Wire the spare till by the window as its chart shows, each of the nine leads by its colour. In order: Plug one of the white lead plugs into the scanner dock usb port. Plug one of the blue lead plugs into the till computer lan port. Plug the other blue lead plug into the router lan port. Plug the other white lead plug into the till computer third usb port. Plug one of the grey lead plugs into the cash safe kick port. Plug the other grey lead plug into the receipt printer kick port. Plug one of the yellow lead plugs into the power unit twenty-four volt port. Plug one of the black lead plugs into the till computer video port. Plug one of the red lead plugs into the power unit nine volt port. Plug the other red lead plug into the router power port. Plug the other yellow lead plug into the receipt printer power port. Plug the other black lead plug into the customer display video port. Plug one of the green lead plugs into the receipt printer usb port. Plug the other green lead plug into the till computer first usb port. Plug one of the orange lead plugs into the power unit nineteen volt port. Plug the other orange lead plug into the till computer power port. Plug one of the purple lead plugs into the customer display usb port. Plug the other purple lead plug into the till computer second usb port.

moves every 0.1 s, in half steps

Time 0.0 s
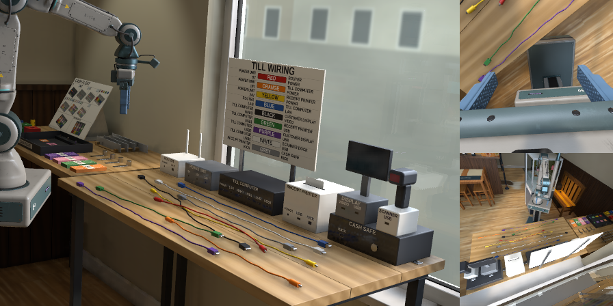C511 R423569732500600500510500401110e345490699

hold
B500500497
B500500490
B500500480
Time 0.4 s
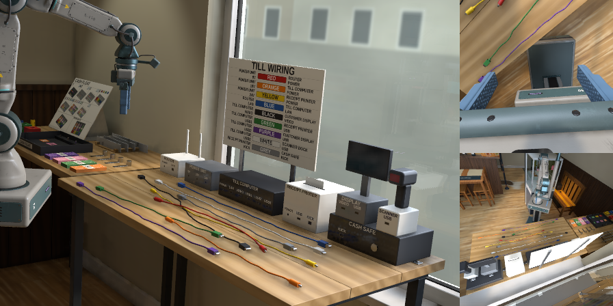C511 R423569730500600500509500400110e345490699

B500500469
R500500498 B500500460
B500500452
B500500444
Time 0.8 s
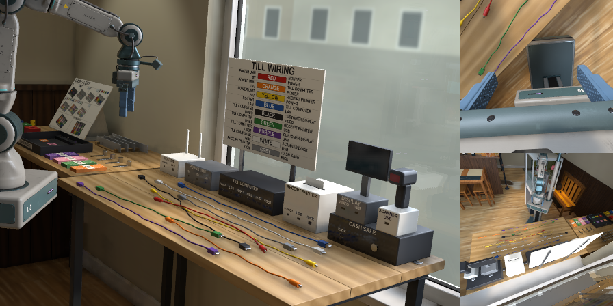C511 R427569718500600500496500400110e345490696

R502500498 B500500437
B500500432
B500500427
B500500423
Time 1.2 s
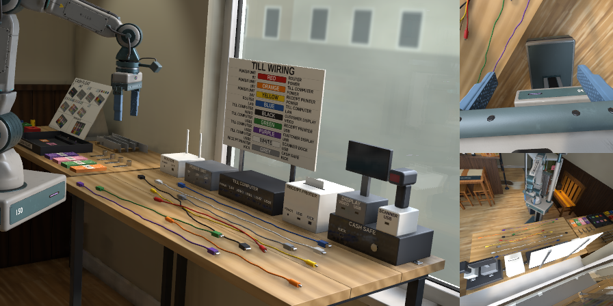C511 R430569696500600500476500403110e345490692

B500500419
B500500418
B500500417
B500500419
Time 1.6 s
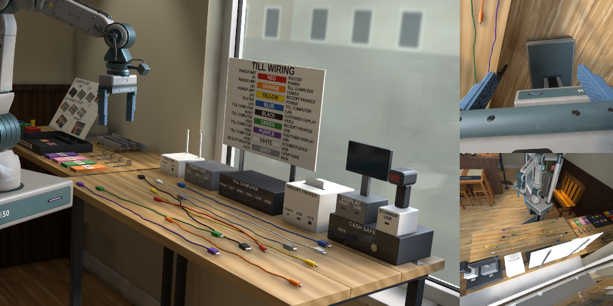C511 R427569670500600501453500412110e344490688

B500500421
B500500424
B500500429
B500500435
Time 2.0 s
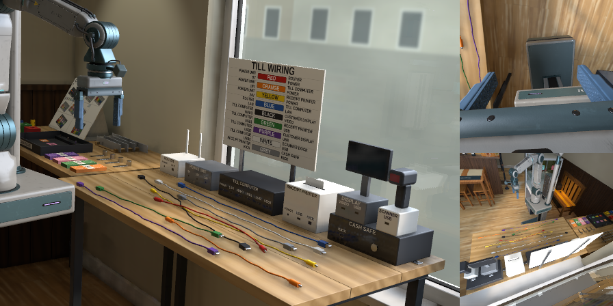C511 R419569648500600501434501425110e342490684

B500500442
B500500449
B500500458
B500500467
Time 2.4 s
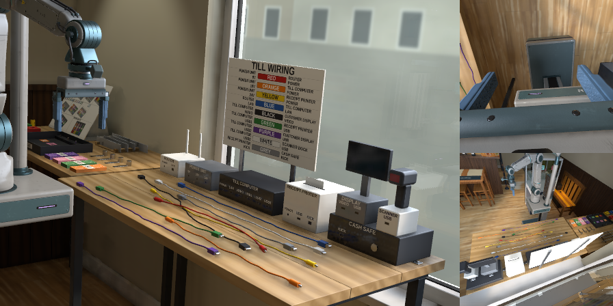C511 R411569635500600501424501435110e340490681

R500500502 B500500477
B500500486
B502500495
B510500500
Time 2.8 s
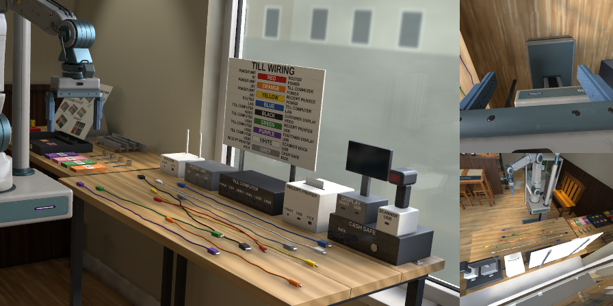C511 R409569632500600500422501438110e339490680

R502500500 B524500501
B539500501
B550500501
B556500501
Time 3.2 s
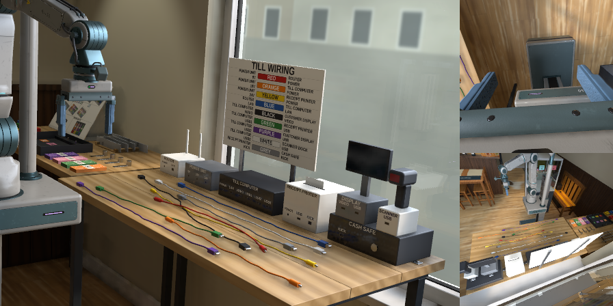C511 R420569618500600500422500437110e348490669

B558500500
B556500500
B550500500
B539500500
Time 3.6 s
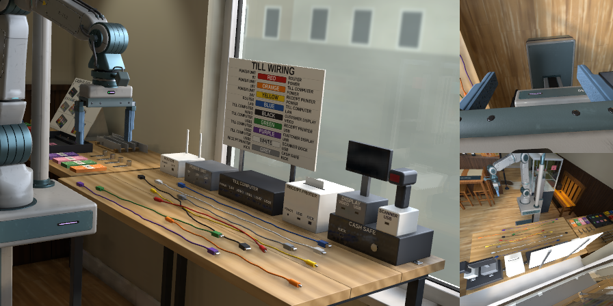C511 R435569600500600501422500437110e363490650

B525500500
B511500501
B502500504
B501500510
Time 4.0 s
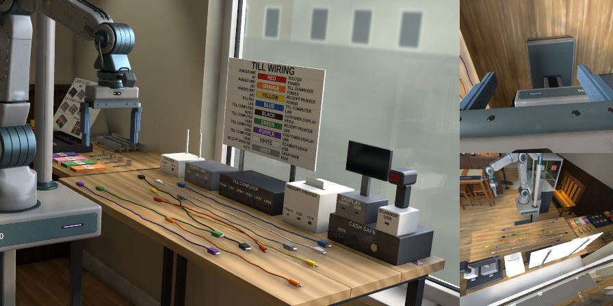C511 R438569597500600500422500437110e368490644

B503500517
B506500525
B508500531
B510500538
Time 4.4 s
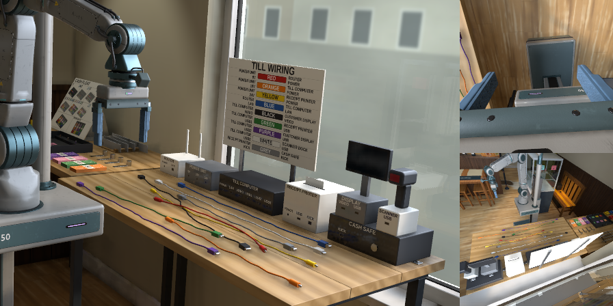C511 R444569602500600500427501431110e370490644

B511501543
R500500502 B512501549
R500500502 B514501554
B515501559
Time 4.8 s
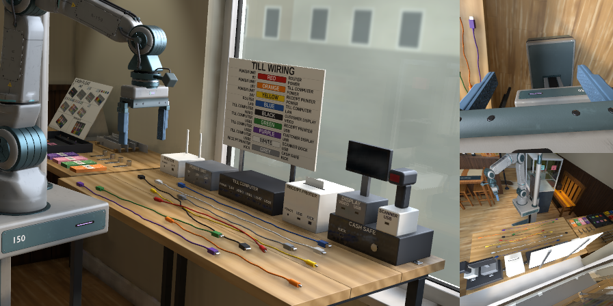C511 R456569613500600500439500421110e375490643

B516501565
B517501569
B519501573
B519502576
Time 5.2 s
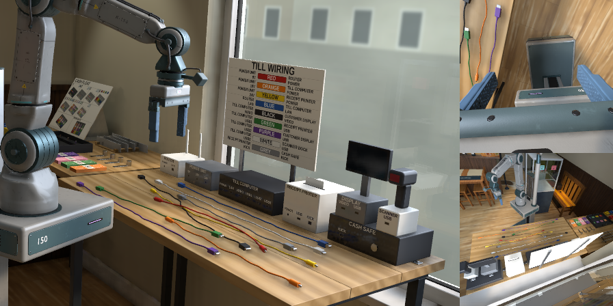C511 R469569630500600501457500410110e384490642

B520502579
R500500502 B520502581
R500500502 B521502582
B521502584
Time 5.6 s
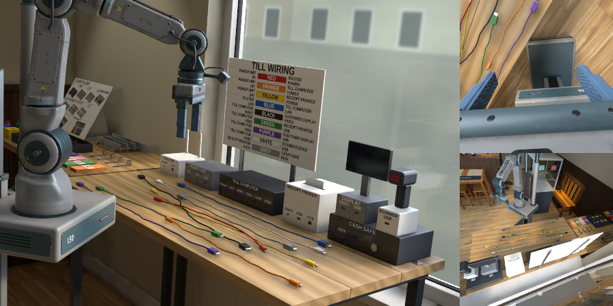C511 R479569653500600501481500402110e393490644

B522502584
B522502584
B521502583
B520502582
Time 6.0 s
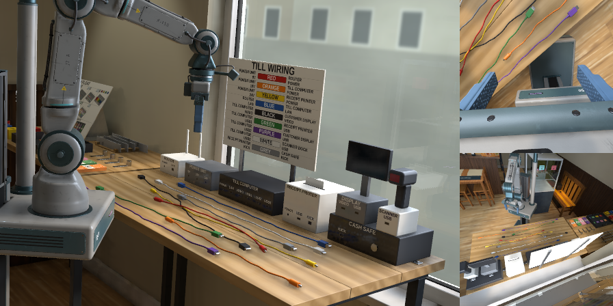C511 R483569678500600500506500400110e403490648

B520502581
B520502579
B520502575
B518502572
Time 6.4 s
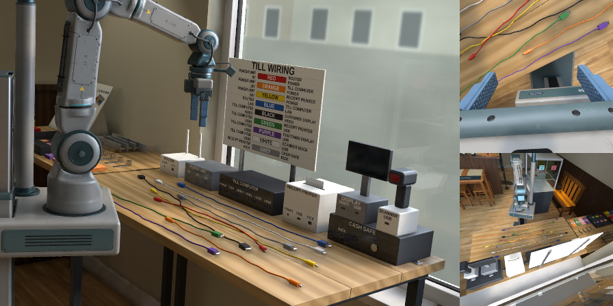C511 R481569702500600500529500404110e410490654

B517502568
B516502565
B515502559
R502500500 B514501554
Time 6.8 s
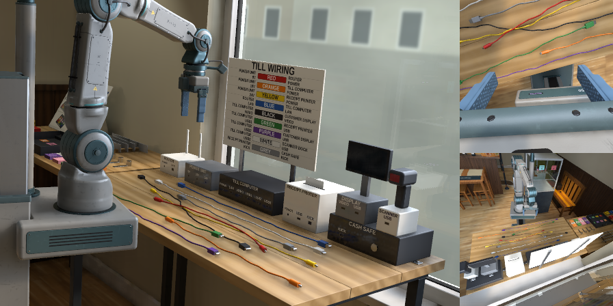C511 R475569721500600500547500412110e415490660

B513501549
B511501544
R500500498 B509501538
B507501532
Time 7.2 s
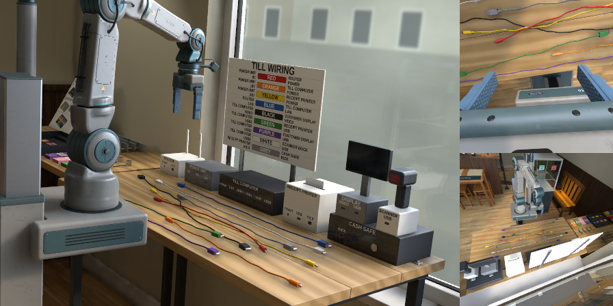C511 R470569732500600500558500418110e418490664

B506501526
B504501519
B503501511
R502498498 B501501505
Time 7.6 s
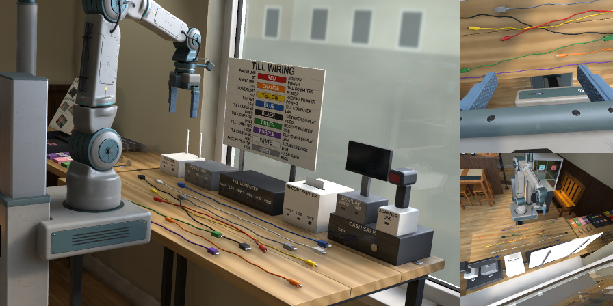C511 R467569736500600500562500421110e419490666

hold
hold
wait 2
B500500500
hold
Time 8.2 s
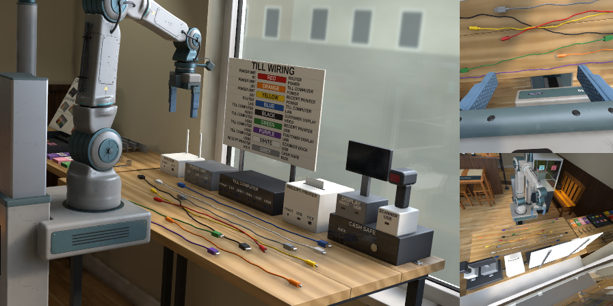C511 R467569736500600500562500421110e419490666

R500504498496502496500
R500510498492506492500
R502514498489508489500
R502516498489510485500
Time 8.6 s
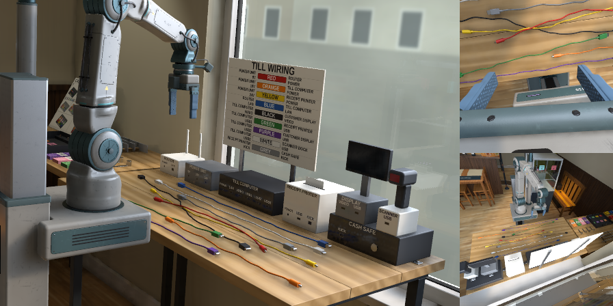C511 R468571736505600495559493419110e419490668

R504518498487512479500
R504518500487512475500
R506516506488512469500
R507514510492512462500
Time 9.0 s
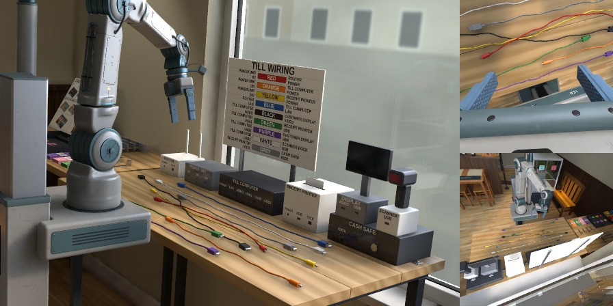C511 R469575736522596484548475416110e420490670

R507510518496510460500
R504506528501508456500
R500502536507504453500e491502523
R497496544515502453500e485502523
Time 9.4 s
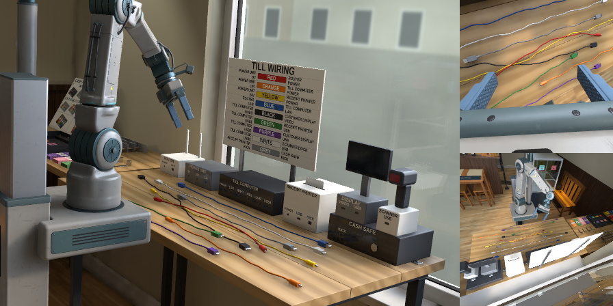C511 R470576740548585481533463413110e420491674

R489490559523498449500e481504525
R478488571529494448500e479504525
R468486572532488458500e481504521
R466484566532486466500e481502517
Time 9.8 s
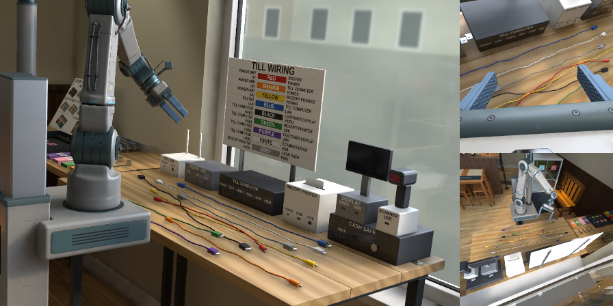C511 R466574754575566498524471408110e417492679

R460484564532484472500e481502515
R451486561533482478500e481502511
R451488553531482484500e482502507
R453490547527482488500e484502507
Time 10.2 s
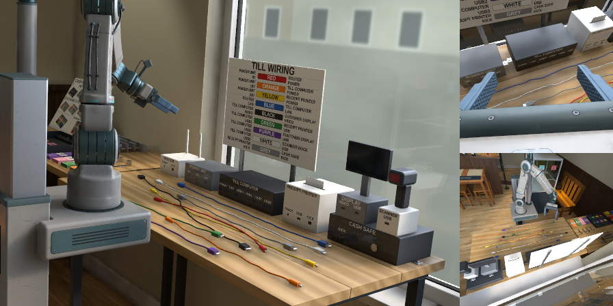C511 R457571767584549522532489406110e412492682

R458492538522484491500e486502505
R466494528518488495500
R477494517512492497500
R489498511506494498500
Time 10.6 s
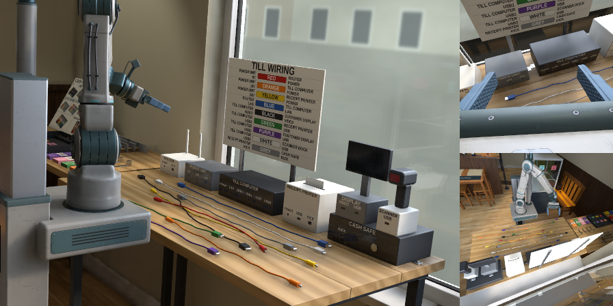C511 R449569773584541536540499408110e410493683

R496500504
hold
hold
hold
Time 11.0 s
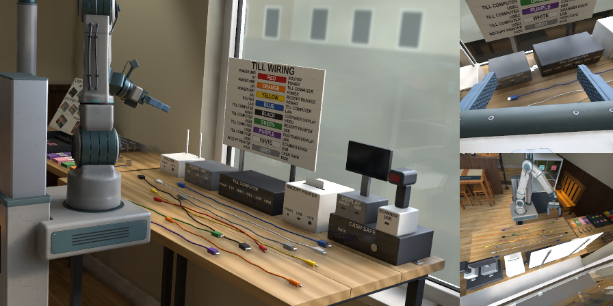C511 R449569774583541538541500409110e410493683

R513506487500504502460
R530514470498510504460
R559524447496518508460
R582534427497524510461
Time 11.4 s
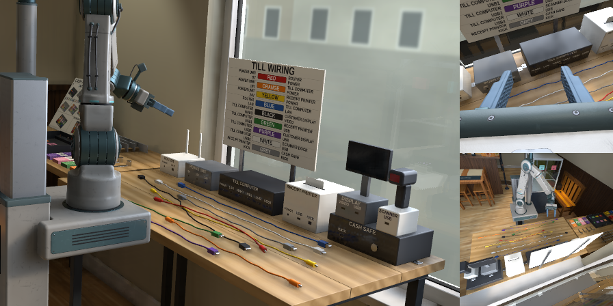C511 R458573766585545529532500405049e412492681

R591540417497526512500
R591540415497526514500
R589540415497528514500
R589540415497528512500
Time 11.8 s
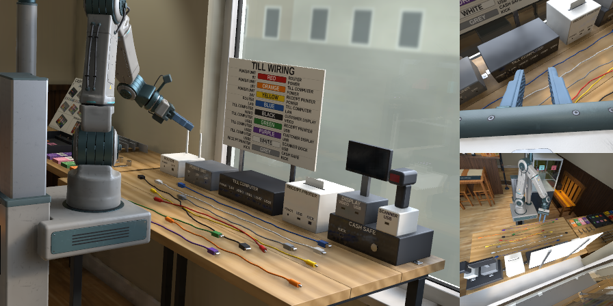C511 R478582747584553511513500401031e416491678

R589540417499528512500
R589540417499528514500
R589540417499528514500
R587540417501530514500
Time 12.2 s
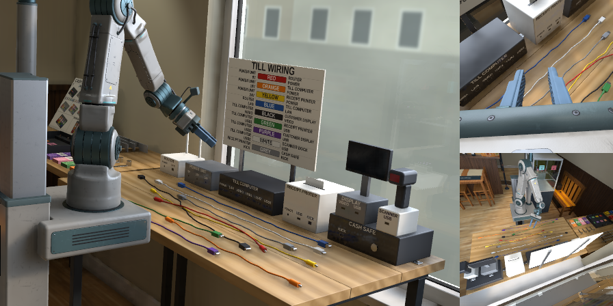C511 R497591729578562493492500400031e420492680

R585540417503530514500e518508535
R587540417503530514500e521512545
R585538419503528514500
R585540419503528514500
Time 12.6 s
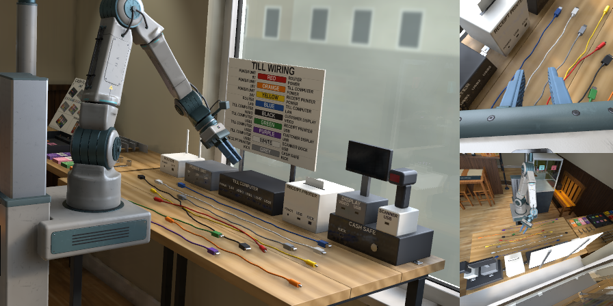C511 R516600712568570478470500405031e426495689

R585540419505528512500
R587540419505530512500
R585540419507530512500
R585540419507528512500
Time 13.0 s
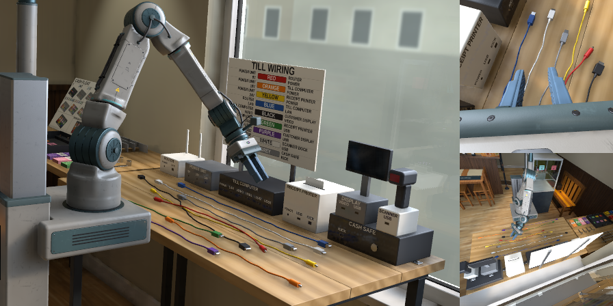C511 R535609694555577467449500414031e440501699

R585538419509528512500
R586540421509528512500
R584544421509528510500
R582548423509526510500
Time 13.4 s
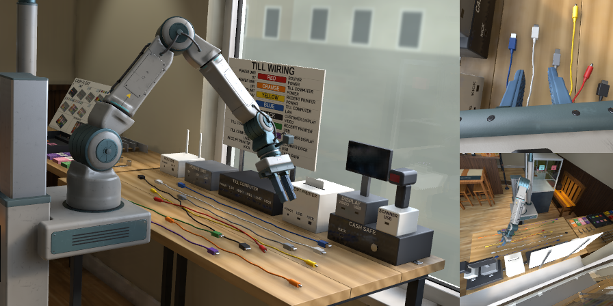C511 R553618677541583462432500427031e462509697

R578558429506522508500
R574568434506516506500
R561564446504512502500
R546552457504508500500
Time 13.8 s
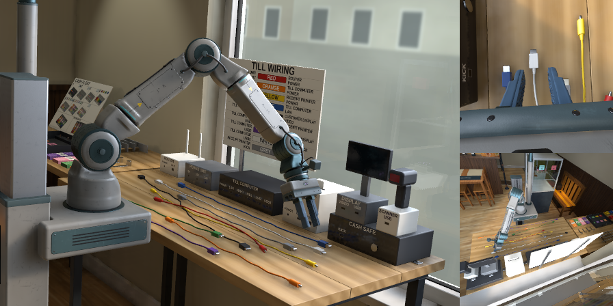C511 R568632664533586461424499435031e482522690

R530538472502504500500
R523526481502504500500
R512514491
R504502498500500500500
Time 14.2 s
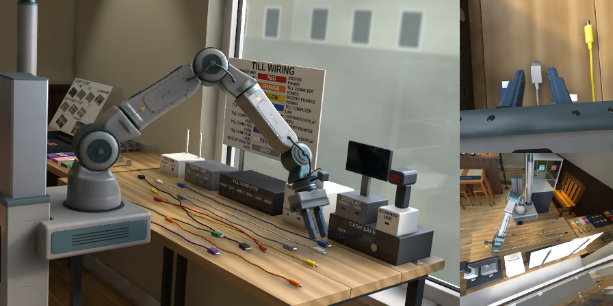C511 R572637660531587461422500437031e488528688

R500498500
hold
R500502500500500500495
R500512498
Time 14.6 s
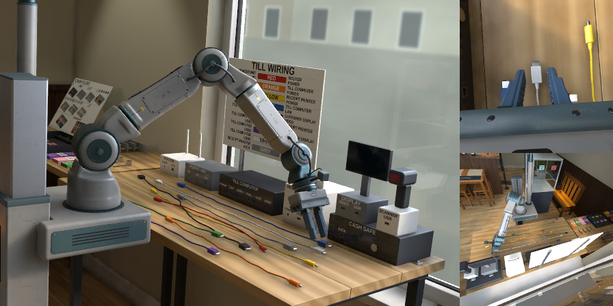C511 R572637660531587461422500437025e488528688

R502524498
R504534496
R504534496
R502530498
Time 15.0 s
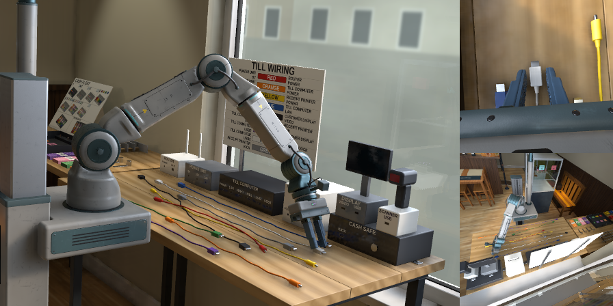C511 R573644659531587461422500437026e491533689

R502522500
R500516500e508510496
R500510498
R498510498
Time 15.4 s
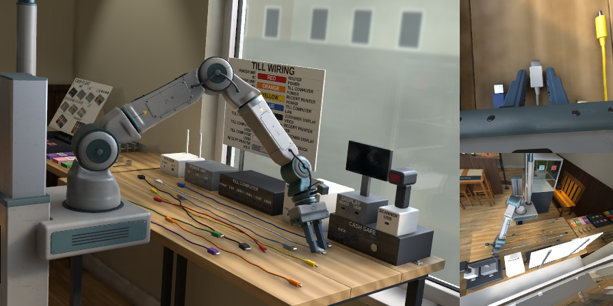C511 R573646660532586461422500437025e492535688

R498512498500500502474
hold
hold
hold
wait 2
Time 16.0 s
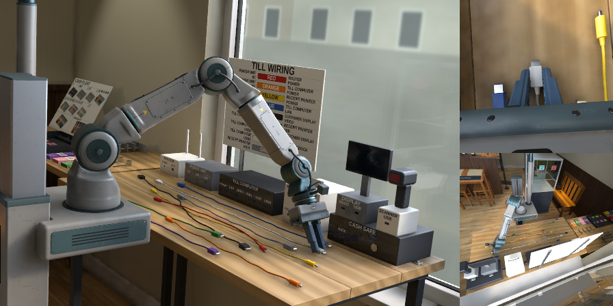C511 R573646660532586461422500437016e492535688

R506492496500494500500
R514470493500486500500
R527444486500470500500
R535432480500458502500
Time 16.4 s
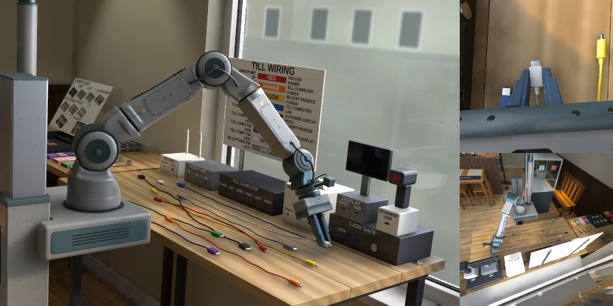C511 R577638658537586466433500425016e491530683

R539444478502450502500
R537462480502448500500
R537470480502446498500
R537470480502446500500
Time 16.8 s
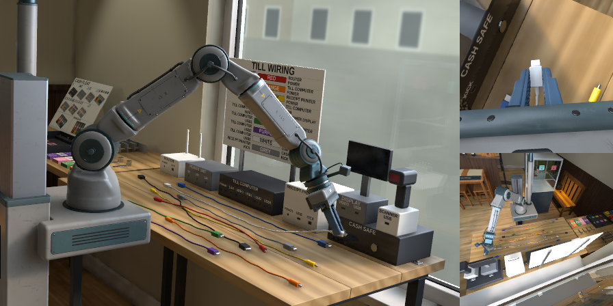C511 R586629653547587483467500405016e489524664

R535468478502448500500
R533470478500448500500
R535470480500448498500
R535470480502448500500
